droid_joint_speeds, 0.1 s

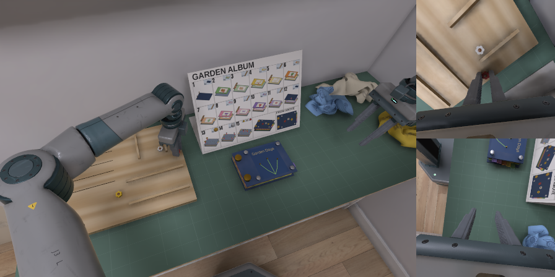R joints 74 82 -66 111 -76 91 -60, 469 -465 939, 0 26 -97, 100 0 0, 50. L joints 89 24 -98 86 89 -82 -59, 664 106 833, 0 0 -100, 86 -52 0, 19. Torso joints 636. Base. Camera 223 143 1522, 54 -19 -82, -32 -95 1

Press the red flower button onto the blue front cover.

[0.00, 0.00, 0.00, 0.00, 0.00, 0.00, 0.00, 0.61, 0.09, -0.08, 0.06, 0.40, 0.03, -0.10, 0.20, 1.00, -0.001, 0.000, 0.000, 0.00]
